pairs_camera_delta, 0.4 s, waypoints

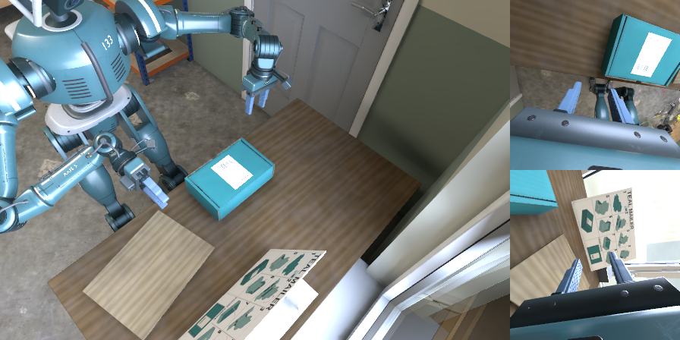R -243 81 916, 70 71 -3, 29 -33 -90, 51. L 1 -202 1103, -15 64 75, -70 47 -54, 50. Base. Camera 986, 5 -56 -82

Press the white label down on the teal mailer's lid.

done
